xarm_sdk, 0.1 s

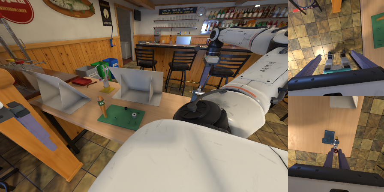R -4 -738 1117, -1 1 -100, 3 -100 -1, 19. L 372 -32 1156, 0 0 -100, 0 -100 0, 128. Base. Head -66 34. Camera 106 -80 1393, 34 -75 -57, -91 -41 0
right.set_servo_cartesian([-4.3, -738.5, 1116.9, -179.7, 0.3, 1.9])
right.set_gripper_position(124)
left.set_servo_cartesian([371.6, -31.8, 1155.8, 180.0, 0.0, 0.1])
left.set_gripper_position(850)
base.move(0.0, 0.0, 0.0)
head.move(-65.9, 34.5)

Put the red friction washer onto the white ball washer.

right.set_servo_cartesian([-4.9, -737.9, 1115.6, -179.6, 0.4, 1.9])
right.set_gripper_position(93)
left.set_servo_cartesian([371.5, -32.0, 1155.8, 180.0, 0.0, 0.1])
base.move(0.1, -0.1, 0.0)
head.move(-65.8, 34.4)
